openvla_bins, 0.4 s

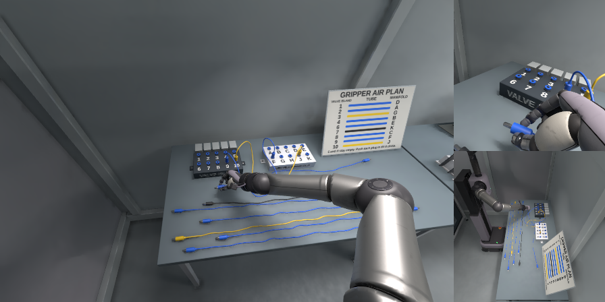R -21 140 731, -62 62 48, -20 -72 67, 3, tips 13 27 104, 13 50 105, 5 37 57, -8 34 51. Base. Camera 677, 0 -70 -72

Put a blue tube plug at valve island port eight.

124 99 119 148 160 85 0 129 130 128 129 125 127 128 128 127 128 129 125 128 128 128
